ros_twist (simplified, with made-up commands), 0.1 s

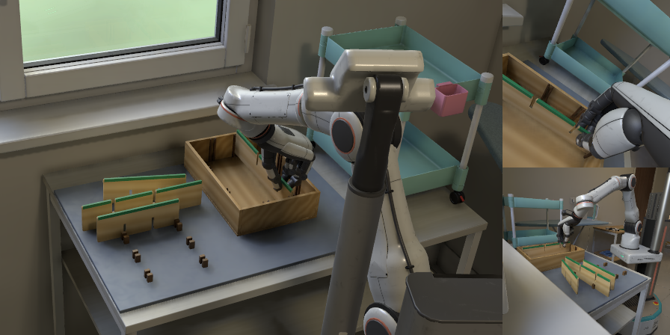R 651 142 831, 5 -4 -100, 40 -92 6, 0, tips 21 57 177, 33 78 178, 9 77 178, -14 61 80, -31 60 72. Base. Camera -988 450 1945, 83 -12 -54, -8 -99 9

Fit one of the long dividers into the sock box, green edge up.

twist: {linear: {x: -0.001, y: -0.006, z: -0.037}, angular: {x: 0.00, y: 0.00, z: 0.00}}
gripper: {position: 0.000}
thumb: {thumb_x: 0.000, thumb_y: 0.000, thumb_z: 0.000}
index: {index_x: 0.000, index_y: 0.000, index_z: 0.000}
middle: {middle_x: 0.000, middle_y: 0.000, middle_z: 0.000}
ring: {ring_x: 0.000, ring_y: 0.000, ring_z: 0.000}
little: {little_x: 0.000, little_y: 0.000, little_z: 0.000}
cmd_vel: {linear: {x: 0.000, y: 0.000}, angular: {z: 0.00}}
